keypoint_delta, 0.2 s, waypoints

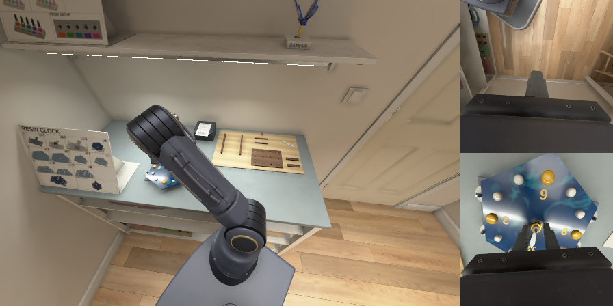R -307 627 465, 0 100 -1, -98 0 -19, 26. L -386 435 -267, 0 100 1, -13 0 -99, 0. Base. Head -54 49. Camera 686, 0 75 66, 100 0 0

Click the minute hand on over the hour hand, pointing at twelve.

R503489500 L500500500500500500500500500 B500500500 E501500
